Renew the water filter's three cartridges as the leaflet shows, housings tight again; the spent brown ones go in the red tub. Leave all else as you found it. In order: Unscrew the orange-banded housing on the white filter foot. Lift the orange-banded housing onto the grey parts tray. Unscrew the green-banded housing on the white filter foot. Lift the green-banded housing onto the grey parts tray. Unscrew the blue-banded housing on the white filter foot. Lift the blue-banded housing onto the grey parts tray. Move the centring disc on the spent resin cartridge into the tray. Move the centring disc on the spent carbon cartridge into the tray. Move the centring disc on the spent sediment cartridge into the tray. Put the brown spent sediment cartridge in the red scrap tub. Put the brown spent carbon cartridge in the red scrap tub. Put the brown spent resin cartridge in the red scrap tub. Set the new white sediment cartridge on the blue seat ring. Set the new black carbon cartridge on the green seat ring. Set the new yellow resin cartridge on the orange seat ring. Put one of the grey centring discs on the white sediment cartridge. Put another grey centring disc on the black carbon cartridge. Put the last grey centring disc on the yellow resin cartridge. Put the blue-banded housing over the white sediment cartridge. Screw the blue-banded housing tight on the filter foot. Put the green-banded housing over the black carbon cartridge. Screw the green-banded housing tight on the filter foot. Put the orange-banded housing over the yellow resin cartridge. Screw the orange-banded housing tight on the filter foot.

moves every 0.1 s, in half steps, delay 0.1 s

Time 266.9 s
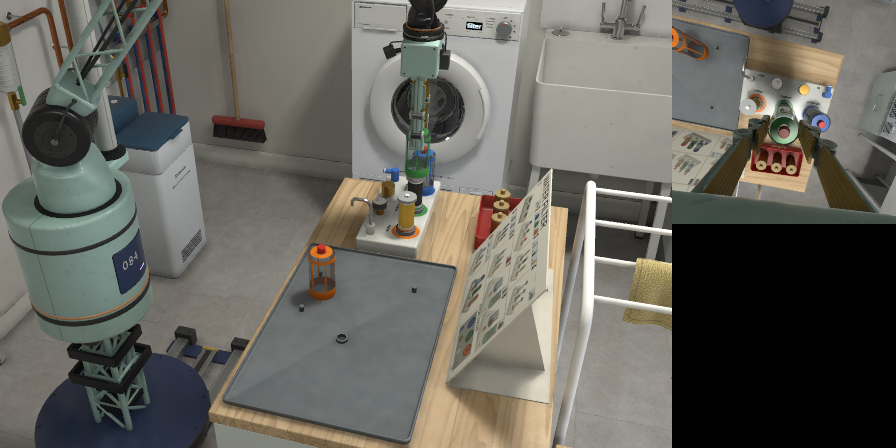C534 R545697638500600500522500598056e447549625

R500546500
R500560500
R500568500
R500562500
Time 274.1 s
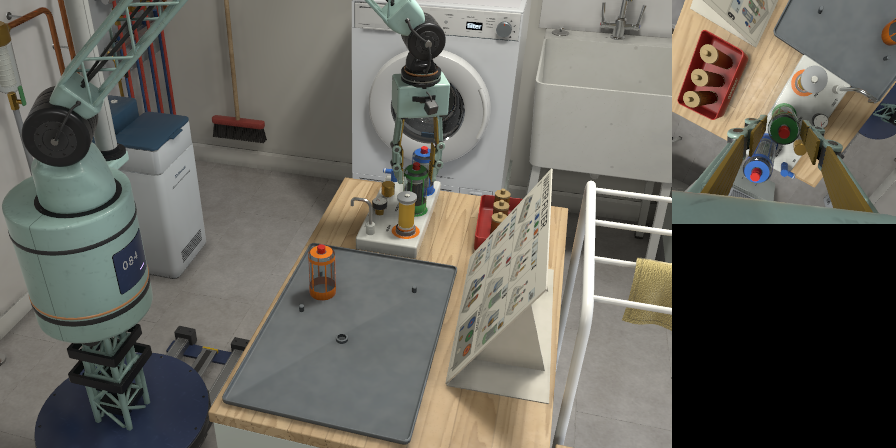C534 R545723638500600500402500481068e458559627

R500500500500418500500
R500500500500418500500
R499500498500418500500
R499500498499418498500
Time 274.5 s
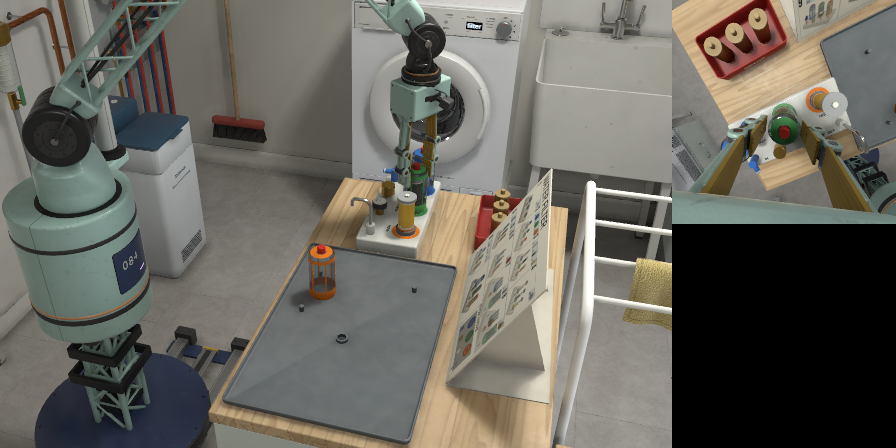C534 R545723638500600500429500430068e458559627

R500500500499418498500
R501500502500418500500
R500500500498418501500
R500500500498420501500
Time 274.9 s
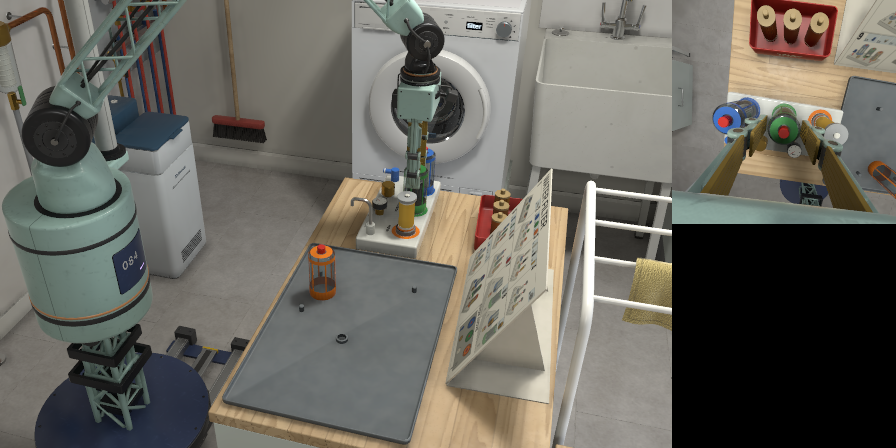C534 R545723638500600500481500402068e458559627

R500500500500418500500
R502500499500418500500
R500500500500418500500
R498498501500420500500
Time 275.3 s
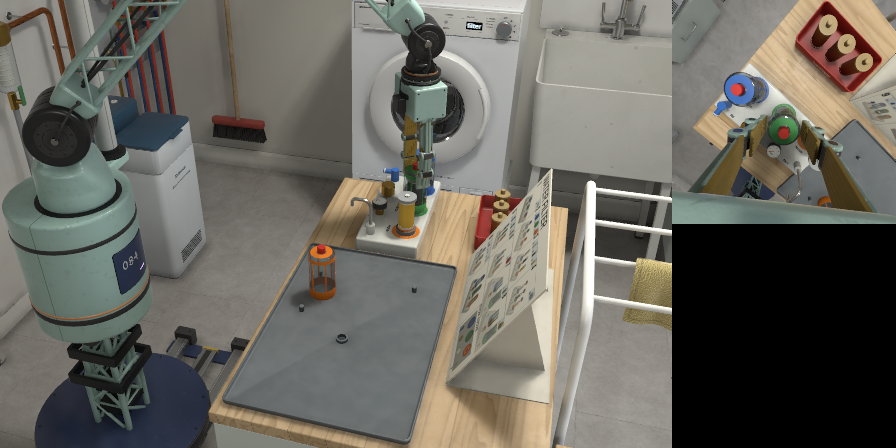C534 R545723638500600500539500408068e458559627

R500500500500418500500
R500500500500418500500
R500500500500418500500
R500500500499418498500
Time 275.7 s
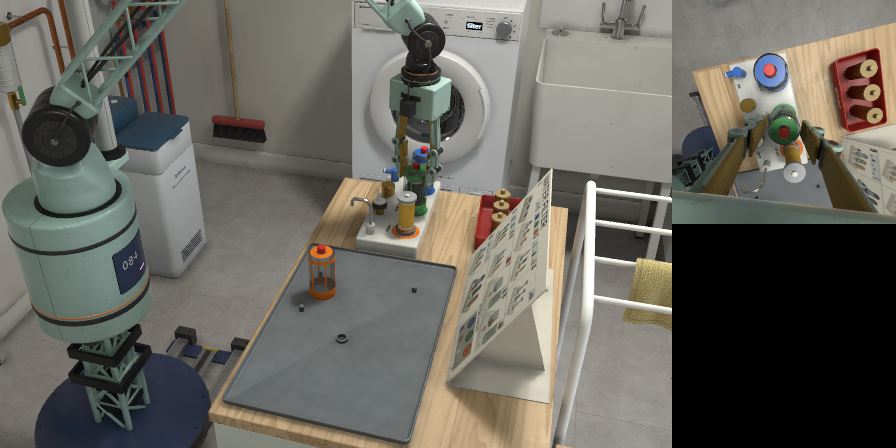C534 R545723638500600500584500446068e458559627

R500500500499418498500
R500500500500422500500
R502500499500436500500
R502500499500452500480
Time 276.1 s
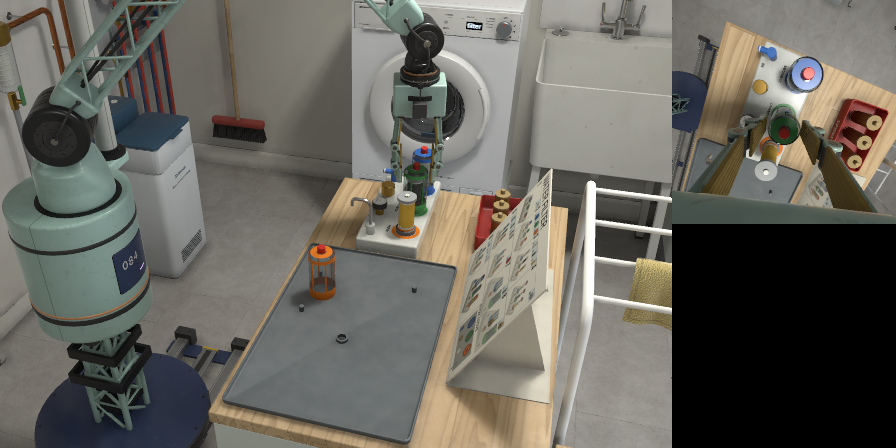C534 R545723638500600500600500501068e458558627

R500500500500474500500
hold
R500500500500514500500
R500500500500534500500
